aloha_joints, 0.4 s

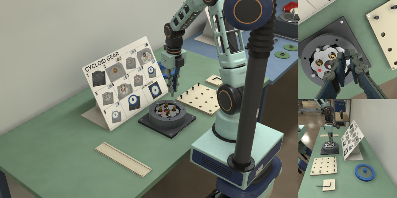R joints 22 21 1 117 -1 42 -7, 421 -155 120, -1 -1 -100, -24 -97 1, 11. Torso joints 375. Base. Camera -492 1080 1064, 54 -64 -55, -76 -65 0
[0.384, 0.372, 0.012, 2.037, -0.017, 0.736, -0.119, 0.08, 0.375, 0.000, 0.000, 0.000]

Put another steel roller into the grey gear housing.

[0.329, 0.433, 0.025, 2.029, -0.017, 0.680, -0.053, 0.00, 0.375, 0.000, 0.000, 0.000]
